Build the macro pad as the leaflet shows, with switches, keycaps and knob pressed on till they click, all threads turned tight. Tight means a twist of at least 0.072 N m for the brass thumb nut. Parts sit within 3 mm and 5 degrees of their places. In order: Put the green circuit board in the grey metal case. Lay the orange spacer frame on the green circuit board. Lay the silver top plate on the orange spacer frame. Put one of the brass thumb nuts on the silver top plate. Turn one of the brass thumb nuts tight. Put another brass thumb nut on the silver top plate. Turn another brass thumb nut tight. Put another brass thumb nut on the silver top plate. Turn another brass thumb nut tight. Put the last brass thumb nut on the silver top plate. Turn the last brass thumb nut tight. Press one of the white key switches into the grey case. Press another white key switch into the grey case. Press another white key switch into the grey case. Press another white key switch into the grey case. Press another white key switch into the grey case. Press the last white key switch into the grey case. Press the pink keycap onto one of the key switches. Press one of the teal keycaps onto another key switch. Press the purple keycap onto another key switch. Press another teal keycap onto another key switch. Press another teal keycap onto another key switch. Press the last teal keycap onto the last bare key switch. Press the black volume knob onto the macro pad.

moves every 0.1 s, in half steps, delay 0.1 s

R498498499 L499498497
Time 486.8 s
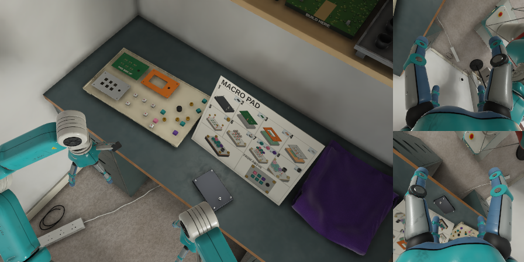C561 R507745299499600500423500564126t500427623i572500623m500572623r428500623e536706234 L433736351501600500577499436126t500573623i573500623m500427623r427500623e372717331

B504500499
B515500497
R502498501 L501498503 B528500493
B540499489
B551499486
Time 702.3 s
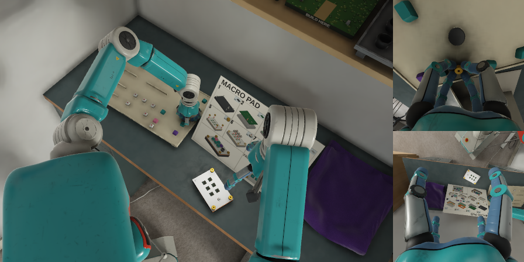C561 R539672316499600500475500597126t500427623i572500623m500572623r428500623e524650253 L504801429500600500516500599015t500515623i514500623m500486623r485500623e450699429

Lt500496500i495500500m500505500r505500500
Lt500499500i498500499m500502499r501500499
Lt500497498i493500496m500507496r506500496
Lt500493496i488500493m500511493r511500494
L498496499t500491495i487500492m500513493r513500493
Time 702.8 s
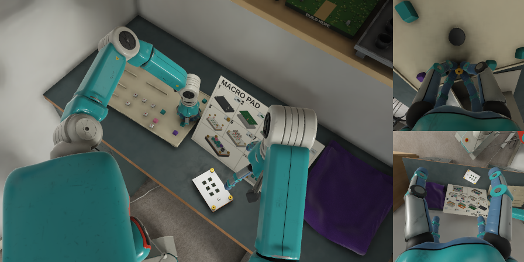C561 R539672316499600500475500597126t500427623i572500623m500572623r428500623e524650253 L504801429500600500516500599011t500513623i512500623m500489623r487500623e450699430

L498488499m500511494
L500478500i488500493
L500474500i489500494
L498474499
hold
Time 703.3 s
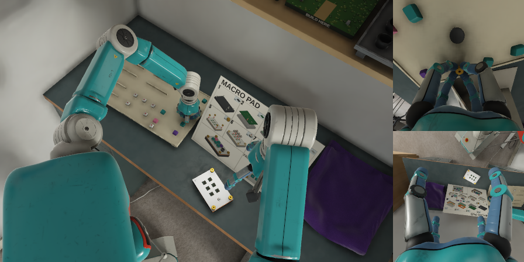C561 R539672316499600500475500597126t500427623i572500623m500572623r428500623e524650253 L504797429500600500516500599010t500513623i511500622m500490622r488500622e449697430

L500492500
hold
hold
L493486502501498498500
L483474507
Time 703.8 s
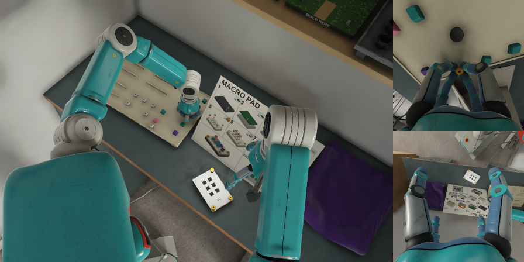C561 R539672316499600500475500597126t500427623i572500623m500572623r428500623e524650254 L504796429500600500516500599010t500513623i511500622m500490622r488500622e448696430

L464472520500496500500
L449480530500494500500t500491495i489501494m500510495r512501494
L447490529500494500500i489501494r512501494
L452494520500494500500i489501494r512501494
L445496501500494500500i489501494r512501494
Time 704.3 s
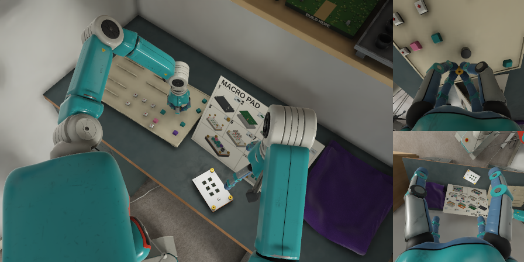C561 R539672316499600500475500597126t500427623i572500623m500572623r428500623e524650253 L493791435501600500512500599010t500513623i511500622m500490622r488500622e439690431

L437498480500494500500i489502494r512502494
L442498457500492500500i489502494r512502494
L456496440500492500500i489502494r512502494
L470496436500494500500i489502495r512502494
L482498438500494500500i489502495r512502494
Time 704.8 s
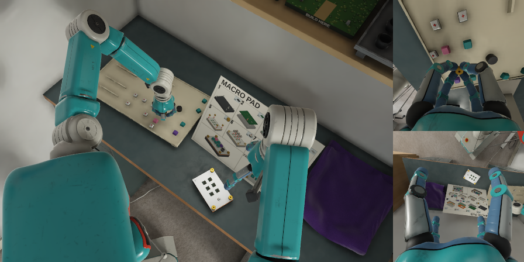C561 R539672316499600500475500597126t500427623i572500623m500572623r428500623e524650254 L480791426501600500505500600010t500513623i511500622m500490622r488500622e430685431

L493500422500492500500t500491495i489502494r511502494
L507498406500490500500i488502494r511502494e527514502
L528498391500490500500i488502494r511502494e554524502
L546498389500488500500i488502494r511502494
L562498392500488500500i488502494r511502494
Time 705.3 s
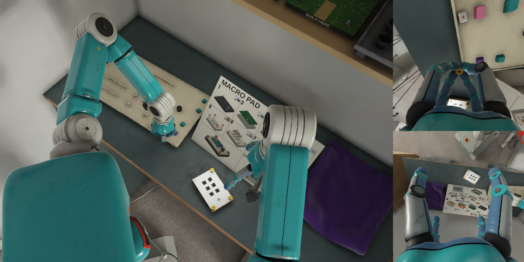C561 R539672316499600500475500597126t500427623i572500623m500572623r428500623e524650253 L482791402500600500497500600010t500513623i511500623m500490623r488500622e435688431

L574498398500488500500i488502494r511502494
L581498402500486500500i488502494r511502494
L583498404500486500500i488502494r511502494e606546464
L576504413500488500500i488502494r511502494
L568510425501490498500i488502493r511502494
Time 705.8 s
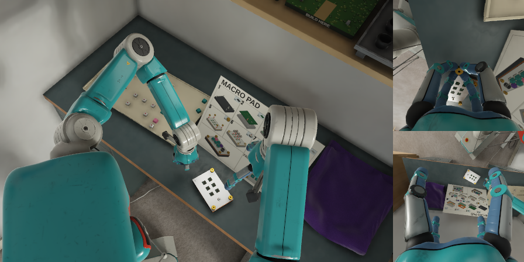C561 R539672316499600500475500597126t500427623i572500623m500572623r428500623e524650253 L503791375500600500486500599010t500513623i511500623m500490623r488500622e460702426

L543518449i488502493r511502494
L521522473i488502494r511502495
L507514492i489502494r511502494
L501504498i489502494r511502494
Li489503494m500510495r512503494
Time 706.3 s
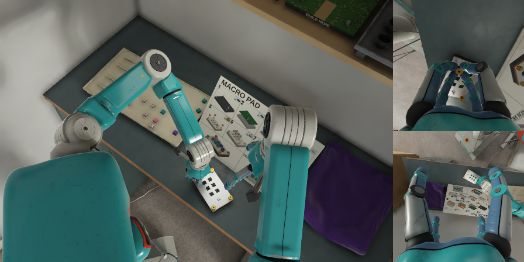C561 R539672316499600500475500597126t500427623i572500623m500572623r428500623e524650253 L511796366500600500482500598010t500513623i511500623m500490623r488500622e473710418

Li489503494r511503494
Li489503494r511503494
Lt500490495i489503494r511503494
Li489503494r511503494
Li489503494r511503494
Lt500491495i488503494r511503494
Li488503494r511503494
L498498499i488503494r511503494
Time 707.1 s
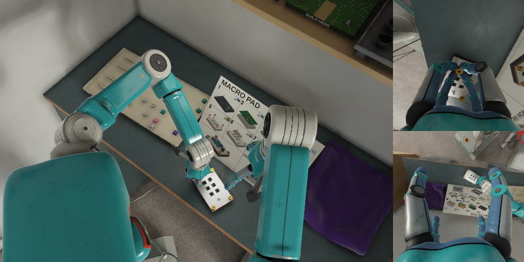C561 R539672316499600500475500597126t500427623i572500623m500572623r428500623e524650254 L511796366500600500482500598010t500513622i511500623m500490623r488500622e473710418

L493502496i488503494r511503494
L488506492499500502500i488503494r511503494
L490512493i488503494r511503494
L494516498i488503494r511503495
L498516499i488503494r511503495
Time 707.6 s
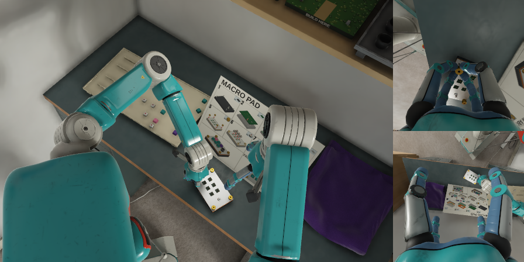C561 R539672316499600500475500597126t500427623i572500623m500572623r428500623e524650254 L510798365499600500482500598010t500513622i511500623m500490623r488500622e473711418

L498514499i488503493r511503494
Li488503494m500510495r512503494
Li488503493r511503494
Li488503494r511503495
Li488503494r511503495
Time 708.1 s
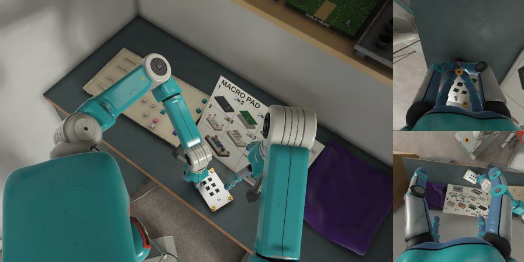C561 R539672316499600500475500597126t500427623i572500623m500572623r428500623e524650254 L510800365500600500482500598009t500513622i511500623m500490623r488500622e473713417

Li488503494r511503495
Li488503493m500509495r511503494
Li488503493r511503494
L500498500i488503494r511503495
L500494500i488503494r511503495
L500494500i488503494r511503495
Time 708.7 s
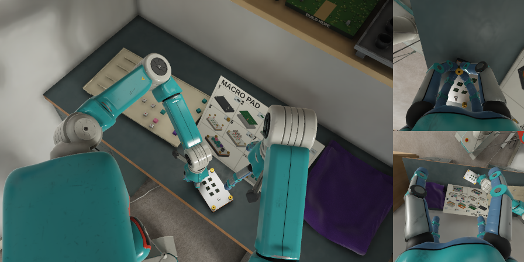C561 R539672316499600500475500597126t500427623i572500623m500572623r428500623e524650253 L510800365500600500482500598010t500513622i511500623m500490622r488500622e473713417

L502496501i488503494r511503494
L502500501i488503494r511503494
L500504500i488503494m500508496r511503494
Li488503494r511503494
L498500499i488503494r511503494e503498499
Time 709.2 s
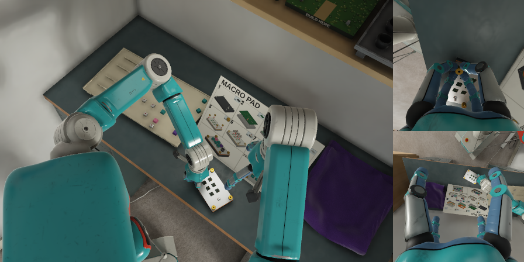C561 R539672316499600500475500597126t500427623i572500623m500572623r428500623e524650254 L510801365499600500482500598010t500513622i511500623m500490622r488500623e473713417

Lt500490494i488503493r511503494e502494501
Li488503493r511503494
Li488503493r511503494
Lt500491495i488503493r512503494
L498498499500508500500t500490494i488503493m500510494r512503493
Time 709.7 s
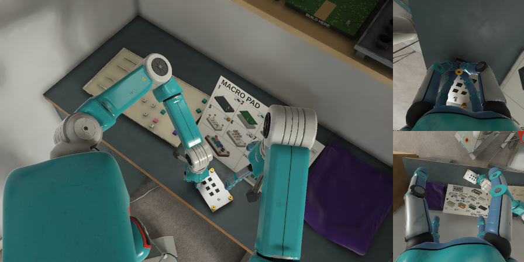C561 R539672316499600500475500597126t500427623i572500623m500572623r428500623e524650253 L510801365500600500482500598010t500512622i511500623m500489623r488500623e474713417

L498498499500548500500i487503493m500511494r513503493
L500498500498594499500i487503493r513503493
L500498500498616499500t500490495i487503493r513503493e518472495
L500496500500622500500i487503493r513503493
L498496499502622501500i487503493r513503493
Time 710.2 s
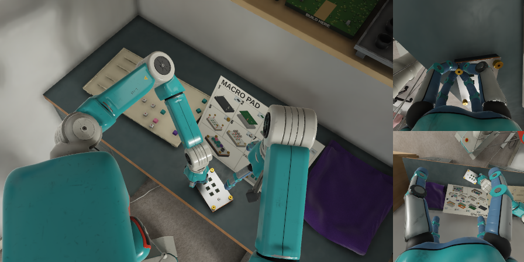C561 R539672316499600500475500597126t500427623i572500623m500572623r428500623e524650253 L510801365500600500548500587009t500512622i511500623m500489622r488500622e476710417

L498496499499620502500t500489494i487503493r513503493
L500498500499622502500i487503493r513503493e520476490
L500498500500622500500t500490494i487503493r513503493
L498496499500622500500i487503493r513503493e521474488
L498496499499622502500i487503492r513503493
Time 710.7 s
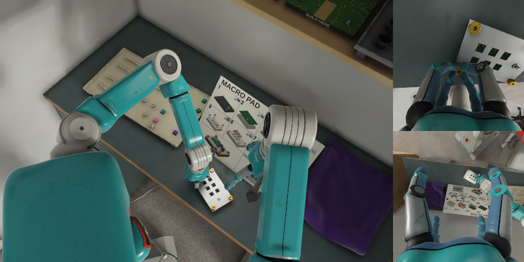C561 R539672316499600500475500597126t500427623i572500623m500572623r428500623e524650253 L510801365500600500600500495009t500512622i511500623m500489622r488500622e481703414

L498498499499622502500i487503493r513503493
L498498499500622500500i486503493r513503493e519476485
L498498499500620500500i487503493r513503493
L499498497499622502500i486503493r513503493
L498498499499622502500i486503493r513503493e524474478
